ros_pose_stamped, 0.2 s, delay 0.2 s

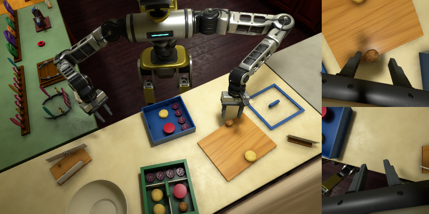R 388 -276 158, 22 26 -94, 77 -64 0, 36. L 390 307 102, 34 -4 -94, -9 -100 1, 60. Base. Camera 854 44 940, -54 -7 -84, 1 100 -9
right_pose: {position: {x: 0.3883, y: -0.2758, z: 0.1581}, orientation: {x: -0.892, y: -0.418, z: -0.158, w: 0.074}}
right_gripper: {position: 0.0361}
left_pose: {position: {x: 0.3897, y: 0.3075, z: 0.1024}, orientation: {x: 0.984, y: -0.042, z: 0.174, w: 0.010}}
left_gripper: {position: 0.0605}
base: {forward: 0.0000, left: 0.0000, turn_left: 0.000}

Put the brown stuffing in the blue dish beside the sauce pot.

right_pose: {position: {x: 0.3885, y: -0.2760, z: 0.1579}, orientation: {x: -0.892, y: -0.418, z: -0.158, w: 0.074}}
left_pose: {position: {x: 0.3904, y: 0.3139, z: 0.0952}, orientation: {x: 0.984, y: -0.040, z: 0.174, w: 0.006}}
base: {forward: 0.0003, left: 0.0000, turn_left: 0.000}
